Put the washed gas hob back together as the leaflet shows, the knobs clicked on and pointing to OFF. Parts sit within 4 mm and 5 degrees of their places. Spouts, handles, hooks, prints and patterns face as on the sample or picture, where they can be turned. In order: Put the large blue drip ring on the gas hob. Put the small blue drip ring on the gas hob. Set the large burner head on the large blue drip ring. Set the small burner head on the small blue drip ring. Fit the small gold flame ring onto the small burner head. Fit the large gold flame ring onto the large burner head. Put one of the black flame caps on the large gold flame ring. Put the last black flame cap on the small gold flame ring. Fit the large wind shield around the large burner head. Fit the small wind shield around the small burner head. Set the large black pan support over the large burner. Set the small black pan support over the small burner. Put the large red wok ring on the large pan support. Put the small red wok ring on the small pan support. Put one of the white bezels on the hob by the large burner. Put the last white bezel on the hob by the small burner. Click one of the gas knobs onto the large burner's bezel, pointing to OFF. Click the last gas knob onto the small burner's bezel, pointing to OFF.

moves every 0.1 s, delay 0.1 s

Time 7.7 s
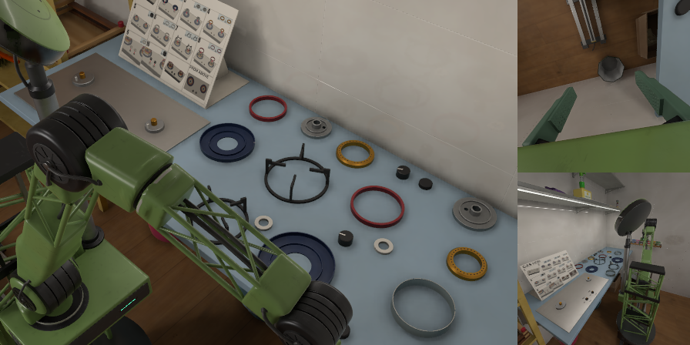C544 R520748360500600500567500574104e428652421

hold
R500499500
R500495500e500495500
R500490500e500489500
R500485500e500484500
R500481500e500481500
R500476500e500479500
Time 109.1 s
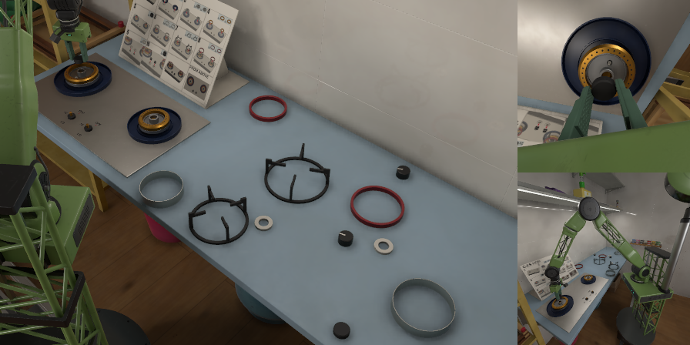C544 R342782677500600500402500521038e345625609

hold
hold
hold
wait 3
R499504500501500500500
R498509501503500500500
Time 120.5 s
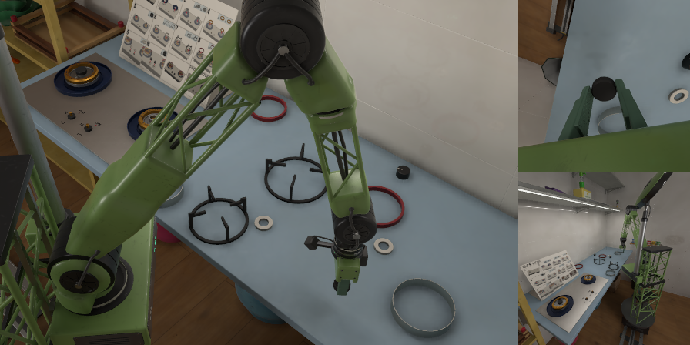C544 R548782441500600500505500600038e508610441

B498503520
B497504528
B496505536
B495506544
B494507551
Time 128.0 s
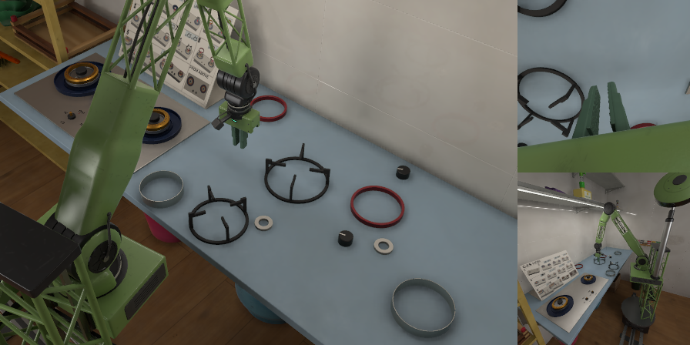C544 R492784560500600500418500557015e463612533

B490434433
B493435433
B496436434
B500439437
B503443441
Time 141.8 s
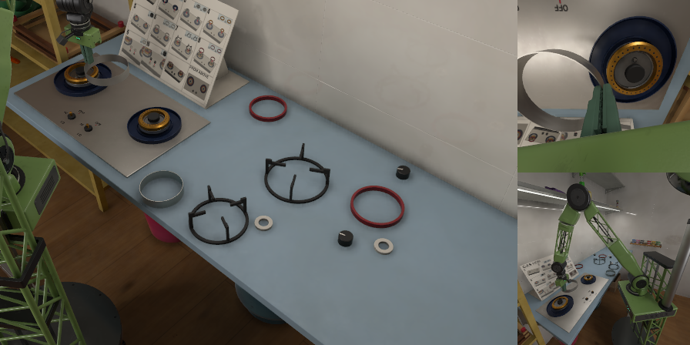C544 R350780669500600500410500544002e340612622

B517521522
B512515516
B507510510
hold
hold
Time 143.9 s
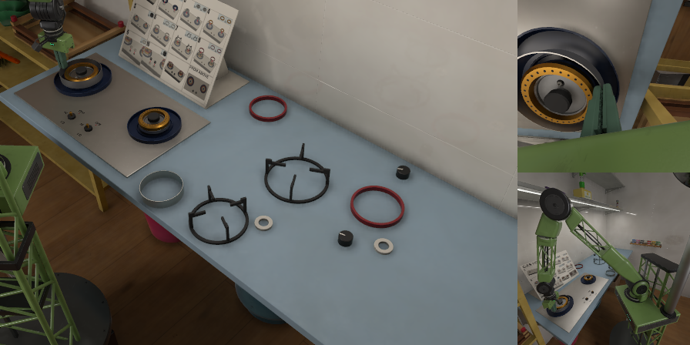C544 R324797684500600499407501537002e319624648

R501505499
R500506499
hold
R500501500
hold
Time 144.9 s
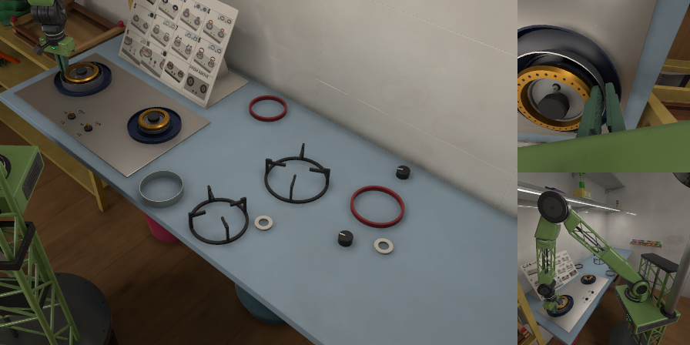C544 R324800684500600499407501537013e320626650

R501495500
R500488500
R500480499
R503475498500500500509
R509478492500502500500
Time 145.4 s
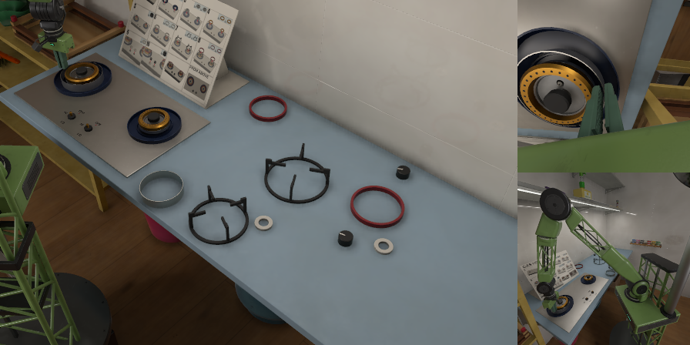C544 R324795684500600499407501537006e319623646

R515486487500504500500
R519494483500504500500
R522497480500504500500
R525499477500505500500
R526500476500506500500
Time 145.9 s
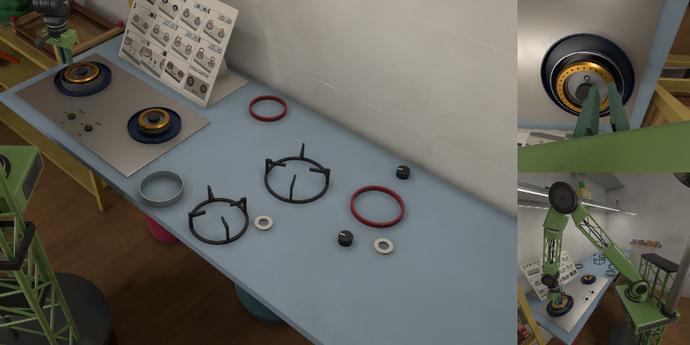C544 R332788677500600500409500542015e325616638

R520500482501505500500
R513500489500503500500
R506501495
hold
hold
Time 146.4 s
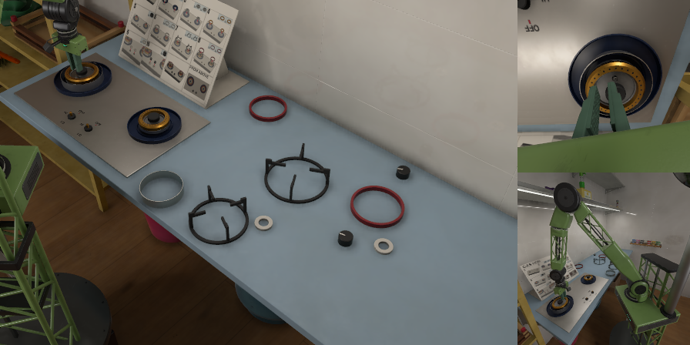C544 R342788668500600500413500549015e333615634

hold
B500500498
B501501493
B502502485
R500500500 B503504476
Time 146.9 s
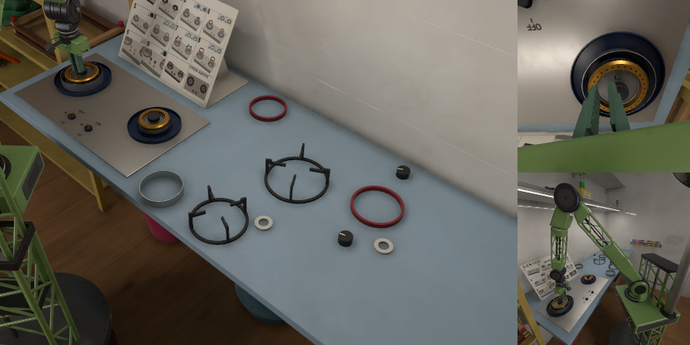C544 R344788668500600500413500550015e334615634

B504505468
B505506461
B506508454
B506509447
B507511441
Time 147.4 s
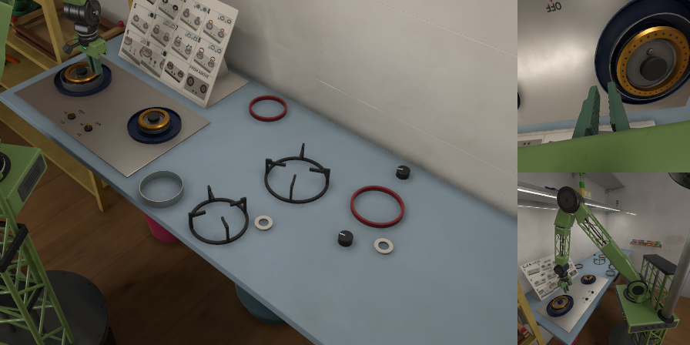C544 R362788664500600500421500562015e346615632

B507512435
B507514430
B507516427
B507517423
B506518421
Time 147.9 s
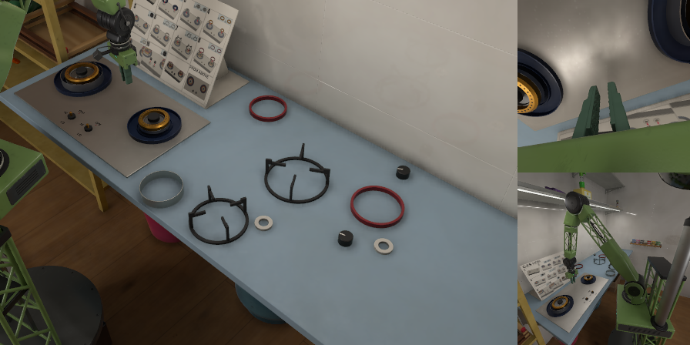C544 R394788647500600500442500582015e372615620

B504519419
B504519418
B503520417
B501520418
B500519419
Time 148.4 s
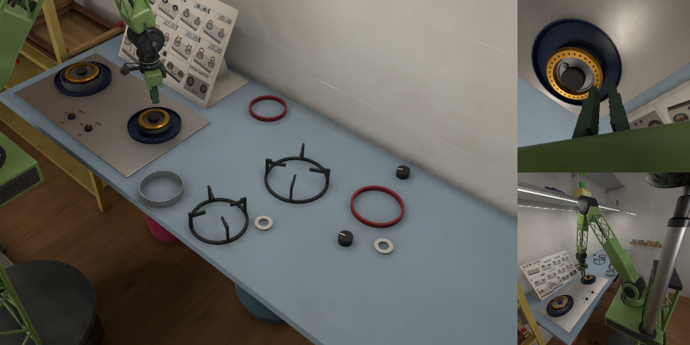C544 R417788621500600500468500595015e387615604

B499518422
B498517425
B497516429
B496515433
B496513438
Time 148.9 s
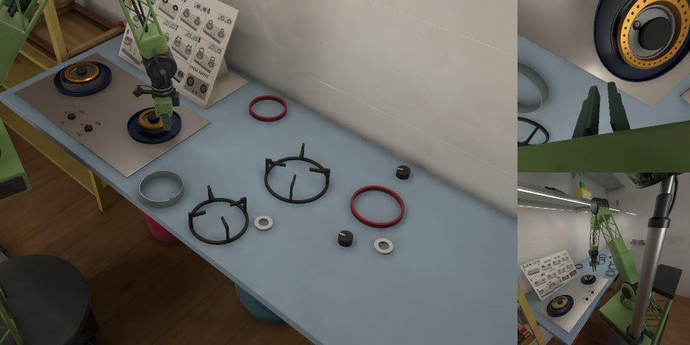C544 R430788587500600500496500600015e396615579

B496511444
R500500500 B496510451
B497508458
B497506465
B497505472
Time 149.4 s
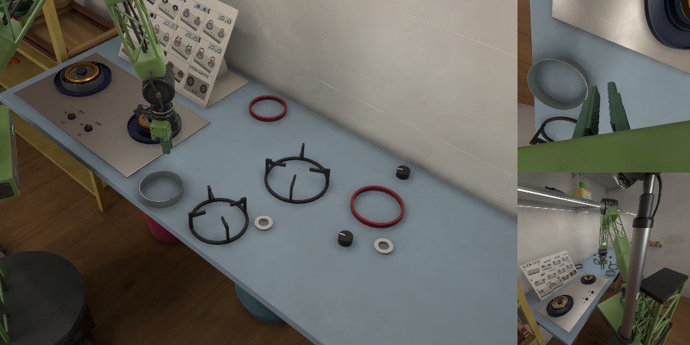C544 R433788562500600500515500599015e398615559

B498504480
B499502489
hold
hold
hold
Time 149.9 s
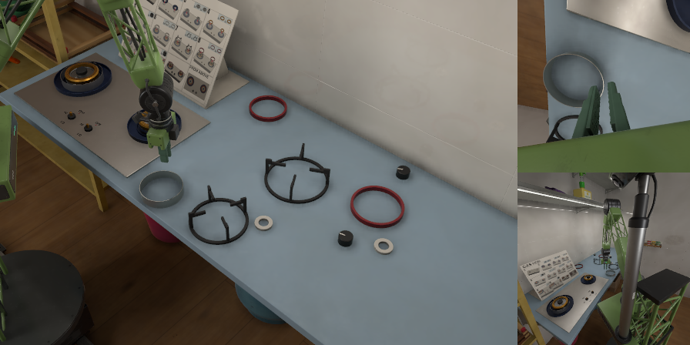C544 R432788555500600500520500598015e397615553

hold
R500505499
R500512498
R501520498
R501525498
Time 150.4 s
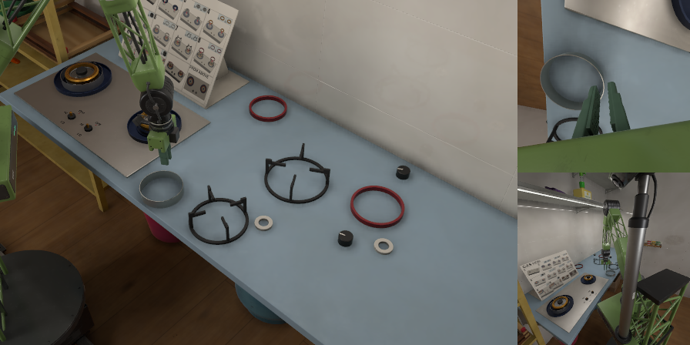C544 R433792554500600500520500598015e400616553

R501522499
R500516500
R499511500
R499509500500500499485
R500504500
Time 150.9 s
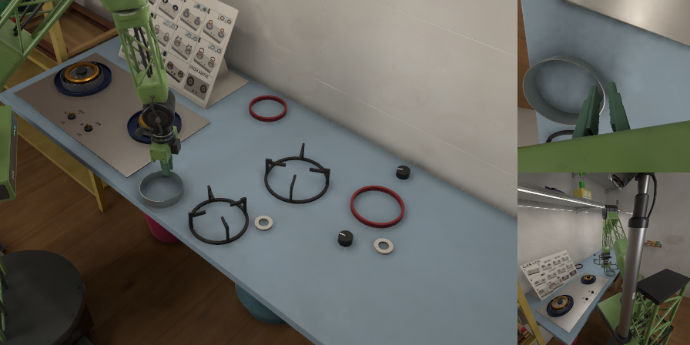C544 R432801554500600500520500598015e409624553

R501501500500500500500
R501500500
hold
hold
hold
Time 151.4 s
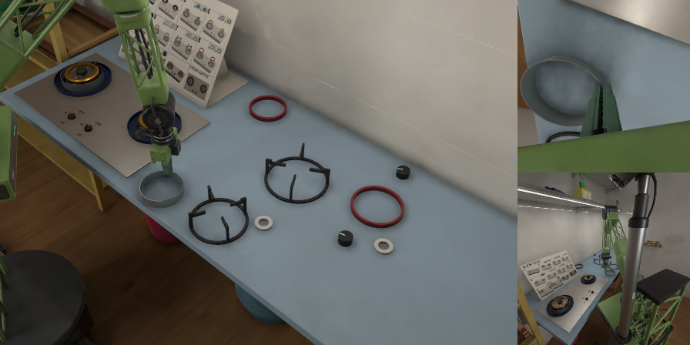C544 R433802554500600500520500598002e410625553

hold
R500493500
R500484500
R499471502
R498462506500499500500
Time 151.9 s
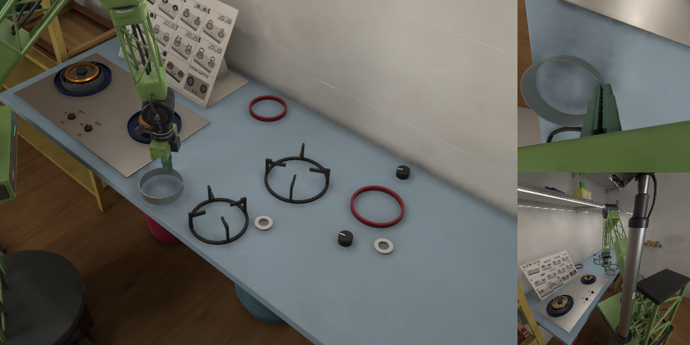C544 R433797554500600500520500598002e407623553

R493462520500497500500
R488470535500495500500
R485483546500493500500
R484493550500493501500
R484499551500493501500
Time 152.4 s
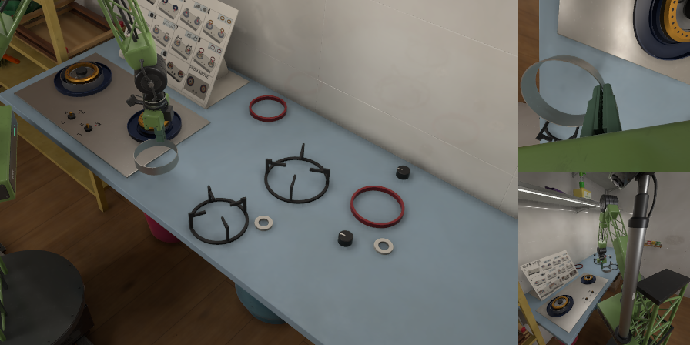C544 R427782570500600500512500599002e390610562

R483501551500493500500
R482500551500492500500
R483500551501492500500
R484500551501493500500
R483500550500493500500
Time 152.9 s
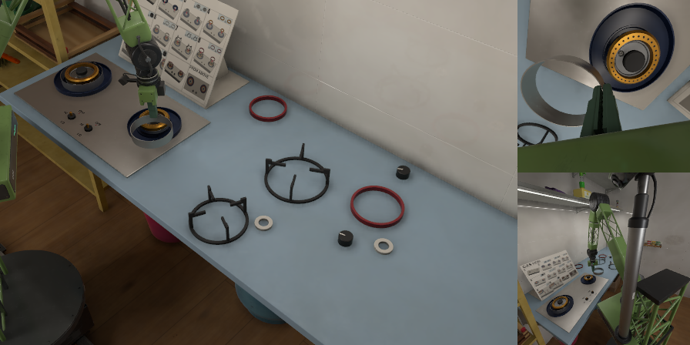C544 R418782598500600500498500600002e384609583

R484500548500493500500
R486500544500494500500
R490500532501496500500
R493500520501497501500
R497499508
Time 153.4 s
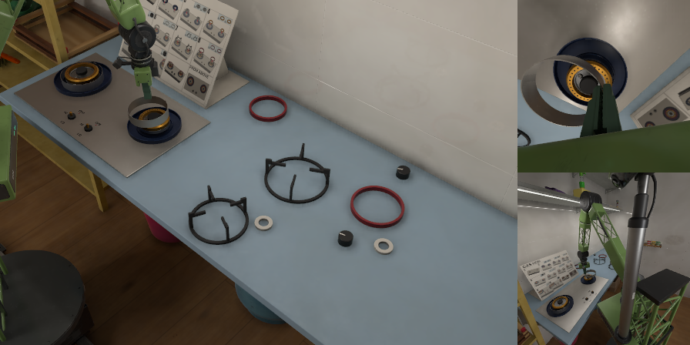C544 R411782621500600500487500599002e377610599

R499500503
hold
hold
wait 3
R502501505499500499500
R505505511
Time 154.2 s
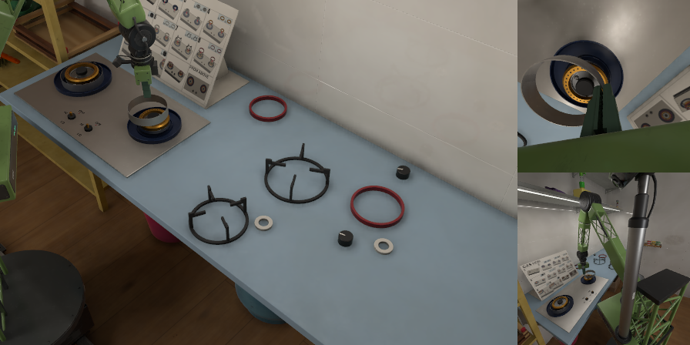C544 R410782622500600500486500599002e377610601

R506517513
R505527510
R503528506
R501521502
R500515500
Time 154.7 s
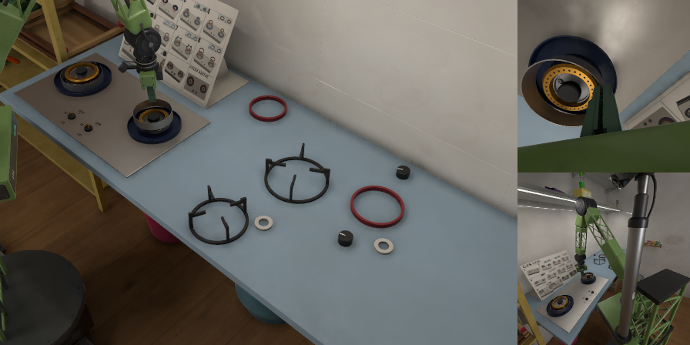C544 R413792627500600499486501599002e383618608

R500511500
R500507499
R500505498
R500506499
R500506500
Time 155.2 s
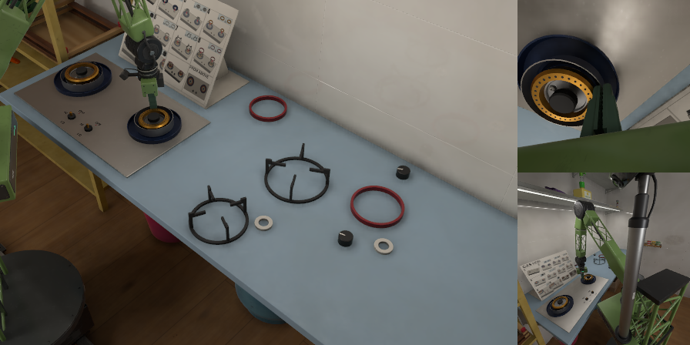C544 R413798627501600500486500599002e388623611

hold
R500501500
hold
hold
R500500500500500500510
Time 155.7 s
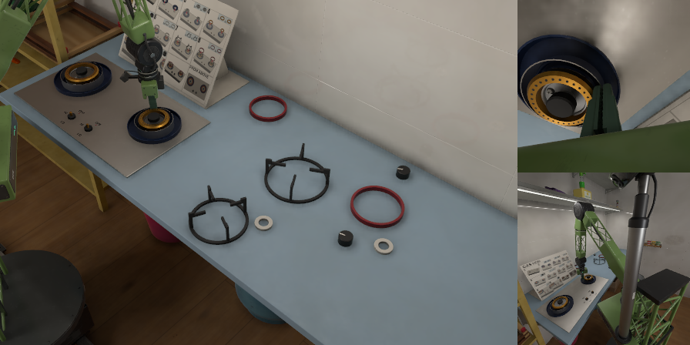C544 R413799627500600499486501599002e389624612

R500500501
R500500501500500500504
R500500500
R500494499
R500485500
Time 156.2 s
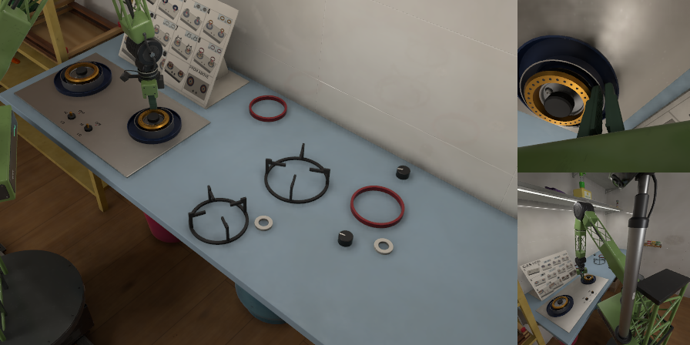C544 R413799627500600500486500599007e389624612

R501474498
R505468497500500500532
R515472490500501500500
R526481483500502500500
R534492479500503500500
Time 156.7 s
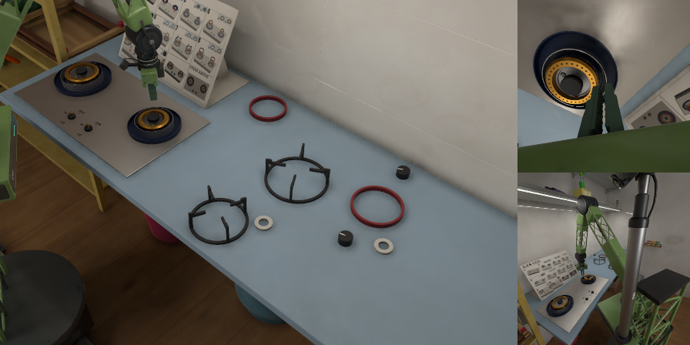C544 R415786625501600500487500599007e381615604

R537497476500504500500
R542500474500504500500
R544500471500504500500
R544500471500504499500
R545500471500504499500
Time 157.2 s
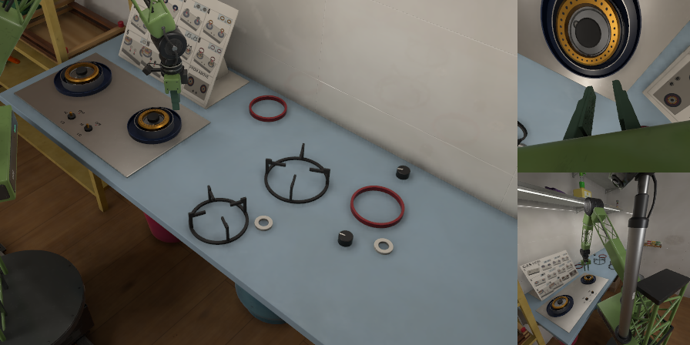C544 R439784610500600500494500600039e393618589

R546500471500504500500
R545500471500504500500
R545500471499504499500
R545499471499504499500
R545500471500504500500
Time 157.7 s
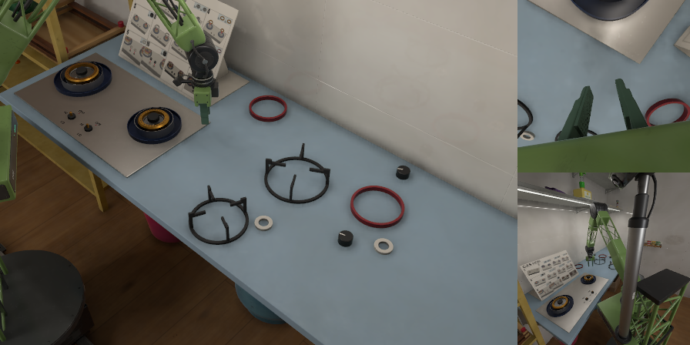C544 R461784596500600500501500600039e402622579

R545500471500504500500
R545500471500504499500
R545500471500504499500
R545500471500504500500
R545500471500504500500
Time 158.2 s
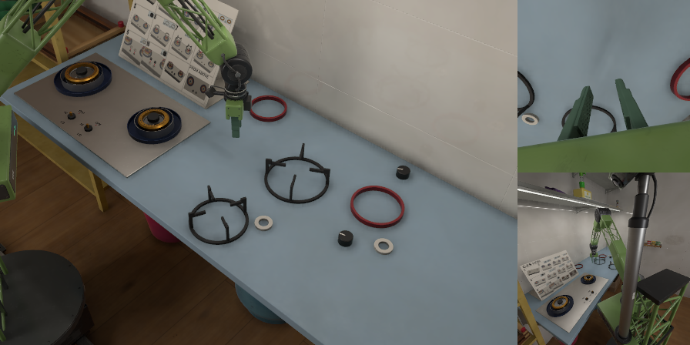C544 R486783580500600500509500600039e414631567

R546500471500504499500
R545500471500504499500
R545500471499504499500
R544500471499504499500
R542500474500504499500
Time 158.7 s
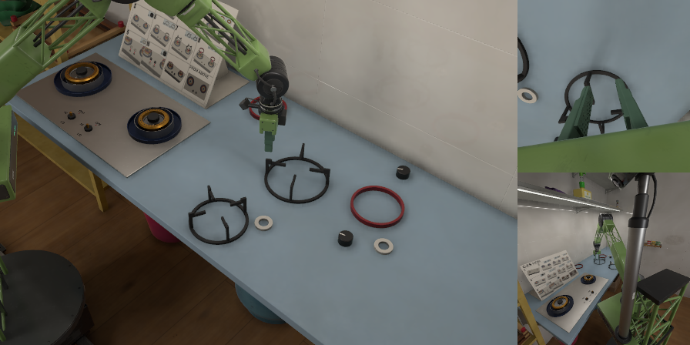C544 R511783563500600500517500599039e425643557

R537500476500503499500
R528500482500502500500
R520500488500502500500
R510501494
R503500498
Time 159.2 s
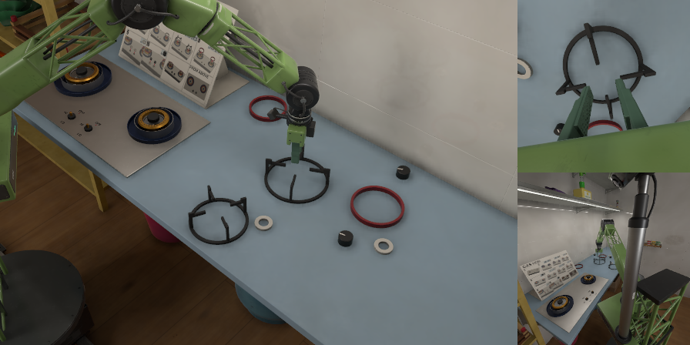C544 R528783552500600500522500598039e434654550

hold
hold
R499507500500501500500
R499514500
R499519500500501500500
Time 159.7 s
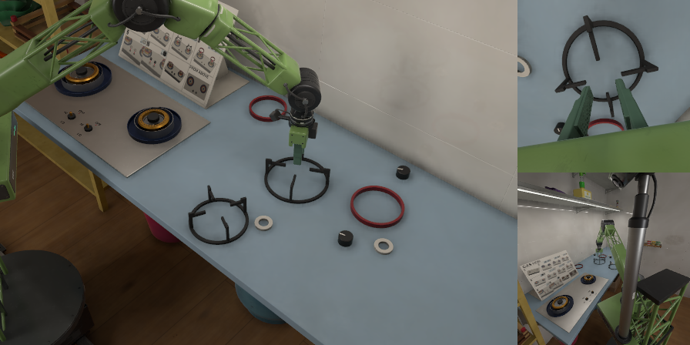C544 R529784552500600500523500597039e434655550

R500520500
R499516500
R499511500500500500518
R500505500
hold
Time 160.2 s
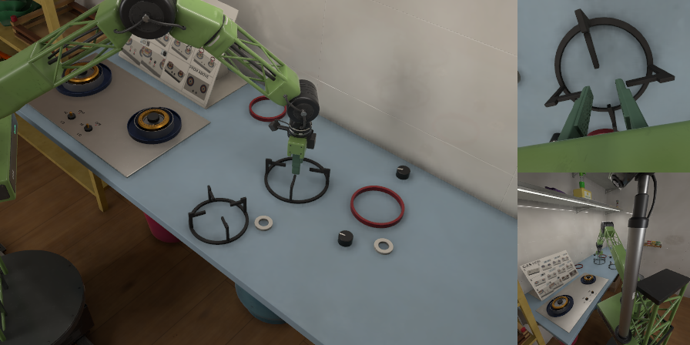C544 R529793551500600500524500597039e437659550

hold
R500500500
hold
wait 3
R500493500
R500484500
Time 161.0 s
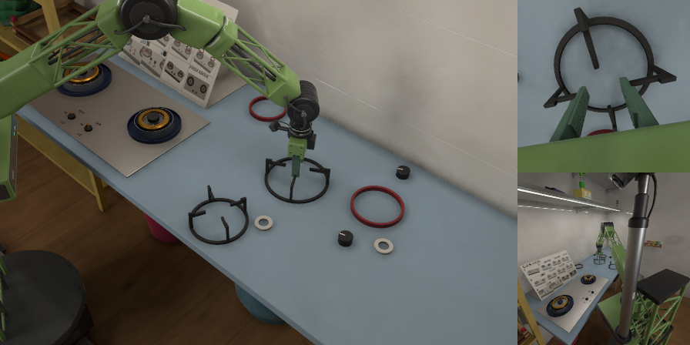C544 R529794551500600500524500597052e437660550

R498469501
R494459503500498499500
R480460510500494499500
R466469518500491500500
R457483524500489501500
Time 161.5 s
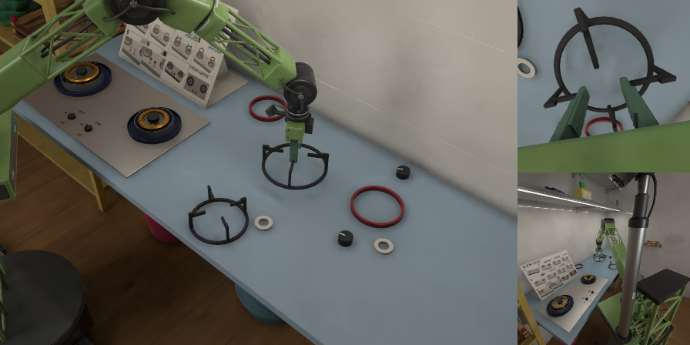C544 R525778553501600500520500598052e430648551

R453493525500488501500
R452498525500487500500
R452498525500487500500
R452499525500488501500
R452500526500488501500
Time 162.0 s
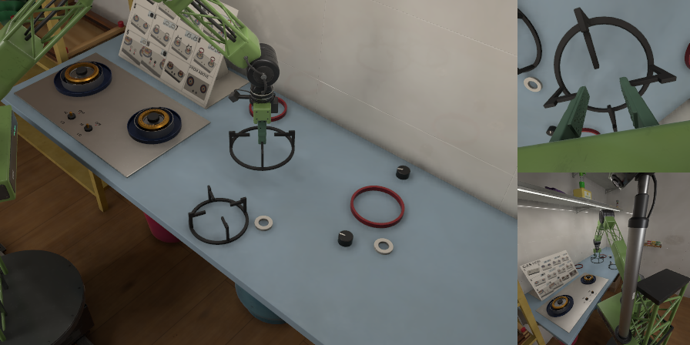C544 R500774567501600500497500600052e416632559

R451499526500487500500
R451498525500487500500
R452499525500487501500
R452499525500487501500
R452498526500488501500
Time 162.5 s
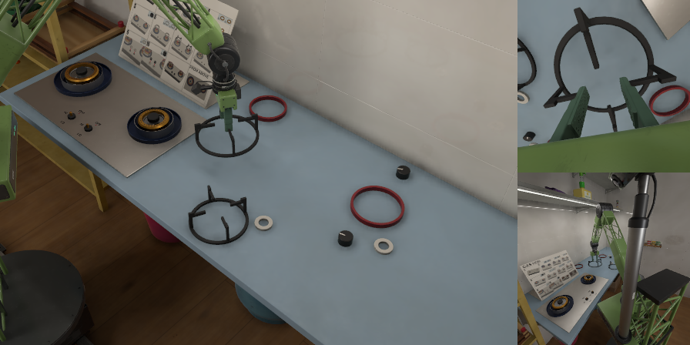C544 R474774581501600500472500596052e403620568

R452498525500488501500
R453499525500487500500
R452500525500487500500
R452499526500488501500
R452499525500488501500
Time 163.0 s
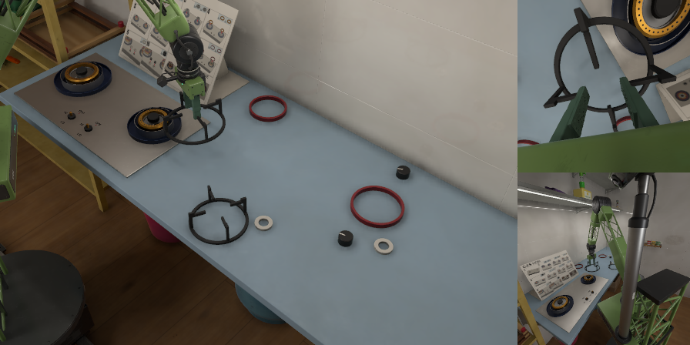C544 R447774595501600500450501587052e390612577

R452499525500487501500
R452498525500487501500
R456499524500488500500
R462499521500490500500
R471499515500493501500
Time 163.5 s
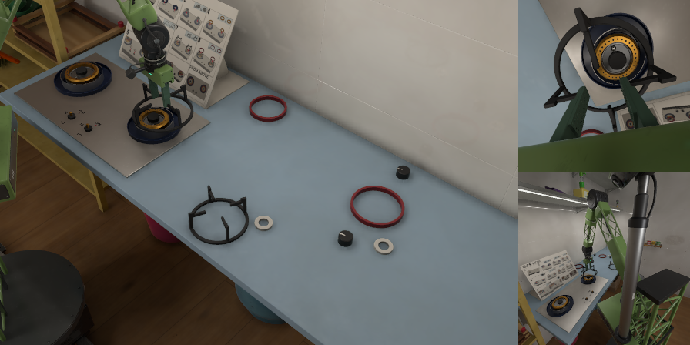C544 R422774609501600500431501572052e377606588

R480499510500495501500
R490499505
R497499502
hold
hold
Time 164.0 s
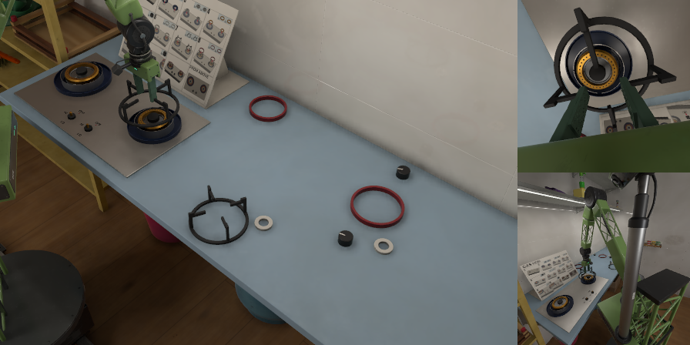C544 R412775614500600500425500566052e372605592

hold
B500500501
B501499506
B502497516
B503494528
